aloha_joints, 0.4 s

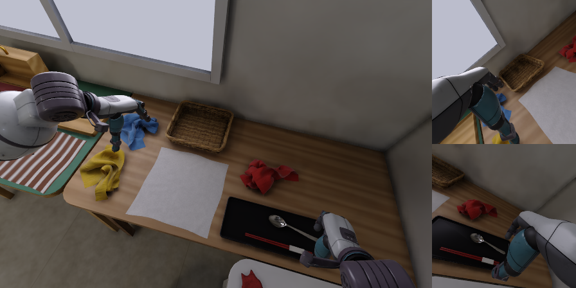R joints 56 67 -21 116 54 -73 33, 690 -419 166, 0 0 -100, 100 0 0, 52, tips 22 4 154, 23 97 145, 8 54 94. L joints 76 45 -36 121 43 -97 46, 712 215 227, 0 0 -100, -100 0 0, 119, tips 22 14 152, 30 -130 154, 6 -130 154. Torso joints 410. Base. Camera 440 -192 777, 54 22 -81, 46 -89 7
[1.334, 0.794, -0.627, 2.106, 0.742, -1.692, 0.807, 1.00, 0.022, 0.014, 0.152, 0.030, -0.130, 0.154, 0.006, -0.130, 0.154, 0.973, 1.167, -0.375, 2.021, 0.941, -1.282, 0.585, 0.43, 0.022, 0.004, 0.154, 0.023, 0.097, 0.145, 0.008, 0.054, 0.094, 0.410, 0.000, 0.000, 0.000]

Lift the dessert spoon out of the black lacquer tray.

[1.334, 0.794, -0.626, 2.106, 0.743, -1.691, 0.807, 1.00, 0.022, 0.014, 0.152, 0.030, -0.130, 0.154, 0.006, -0.130, 0.154, 1.023, 1.084, -0.425, 1.963, 0.886, -1.295, 0.558, 0.25, 0.024, 0.021, 0.139, 0.026, 0.083, 0.135, 0.008, 0.054, 0.093, 0.410, 0.000, 0.000, 0.000]
